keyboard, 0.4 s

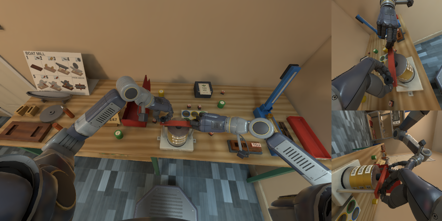R 145 496 305, -27 70 66, -96 -20 -18, 18, tips 15 30 124, 23 62 126, 7 62 125, -10 43 55, -22 42 51. L -12 494 325, -1 100 0, -96 -1 -27, 19, tips 14 -29 124, 23 -64 125, 6 -62 125, -10 -43 56, -22 -42 51. Base. Camera 712, 0 80 60, 100 0 0

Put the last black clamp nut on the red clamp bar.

R> x2 thumb -5 -24 8 index 3 18 6 middle 0 11 5 L> x15
